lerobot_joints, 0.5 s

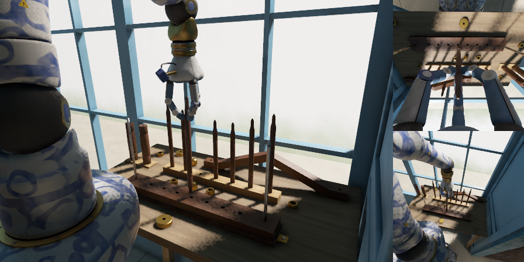R joints -45 12 -56 120 13 53 -79, 417 -35 279, 1 1 -100, 49 87 1, 10, tips 0 -13 145, 11 6 145, -11 6 145. Torso joints 571. Base. Camera -124 -413 473, 79 51 -34, 53 -85 -4
{"j1.pos": -44.6, "j2.pos": 12.2, "j3.pos": -55.7, "j4.pos": 120.4, "j5.pos": 13.3, "j6.pos": 52.9, "j7.pos": -79.1, "grip.pos": 7, "thumb_x.pos": 0.0, "thumb_y.pos": -13.3, "thumb_z.pos": 145.0, "index_x.pos": 11.3, "index_y.pos": 6.4, "index_z.pos": 144.8, "middle_x.pos": -11.3, "middle_y.pos": 6.2, "middle_z.pos": 145.1, "t1.pos": 570.5, "forward.pos": 0.0, "left.pos": 0.0, "turn_left.pos": 0.0}

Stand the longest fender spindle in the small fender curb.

{"j1.pos": -44.9, "j2.pos": 11.2, "j3.pos": -56.2, "j4.pos": 121.4, "j5.pos": 12.2, "j6.pos": 52.8, "j7.pos": -78.4, "grip.pos": 0, "thumb_x.pos": 0.0, "thumb_y.pos": -6.9, "thumb_z.pos": 141.8, "index_x.pos": 2.6, "index_y.pos": 1.4, "index_z.pos": 139.6, "middle_x.pos": -1.5, "middle_y.pos": 1.3, "middle_z.pos": 139.7, "t1.pos": 570.6, "forward.pos": -0.2, "left.pos": -0.1, "turn_left.pos": 0.0}
